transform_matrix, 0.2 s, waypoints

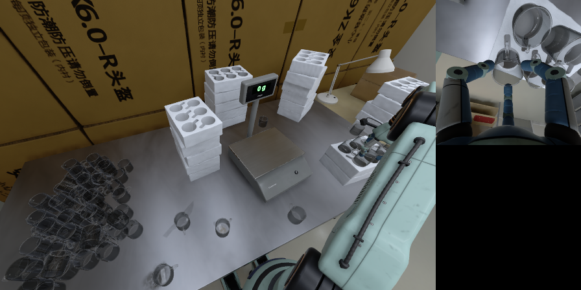R 218 -592 977, -1 1 -100, -15 -99 -1, 53, tips 0 -35 146, 29 16 146, -30 17 146. Base. Head -22 47. Camera 48 180 1505, 63 -26 -73, -38 -93 0
matrix: 0.988 -0.152 -0.006 0.218 -0.152 -0.988 0.009 -0.592 -0.007 -0.008 -1.000 0.977; gripper: 0.053; thumb: 0.000 -0.035 0.146; index: 0.029 0.016 0.146; middle: -0.030 0.017 0.146
base: 0.000 0.000 0.000
head: -0.387 0.820

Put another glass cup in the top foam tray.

matrix: 0.989 -0.151 -0.005 0.218 -0.151 -0.988 0.008 -0.591 -0.006 -0.007 -1.000 0.965; gripper: 0.038; thumb: 0.000 -0.026 0.144; index: 0.018 0.010 0.143; middle: -0.018 0.009 0.142
